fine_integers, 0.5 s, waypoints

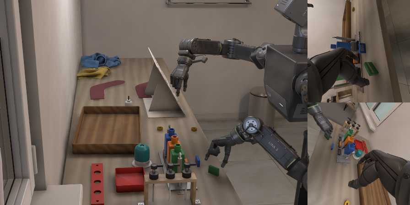R 432 -272 232, -1 0 -100, 58 82 0, 39, tips 12 3 105, 13 74 105, 5 36 62, -8 34 55, -18 33 50. L 353 32 54, 43 34 -84, -64 77 -2, 42, tips 12 -2 105, 12 -77 105, 5 -36 62, -8 -34 55, -18 -33 50. Base. Camera 783 1461 835, -12 -93 -35, -99 13 2
43222,-27210,23189,-9512,-29891,51,3928,1215,346,10471,1287,7450,10549,503,3617,6206,-842,3385,5530,-1791,3283,4992,35282,3203,5361,-8905,24223,2418,4192,1218,-199,10451,1239,-7679,10545,505,-3624,6225,-827,-3397,5527,-1791,-3274,5021,0,0,0

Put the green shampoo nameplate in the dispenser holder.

43267,-27183,23184,-9511,-29889,55,3918,1212,356,10473,1290,7467,10548,504,3618,6216,-845,3383,5537,-1740,3326,4903,35296,3241,4955,-8639,24022,2800,4182,1214,-222,10452,1242,-7690,10545,507,-3637,6171,-832,-3409,5474,-1739,-3273,4959,-10,-3,0
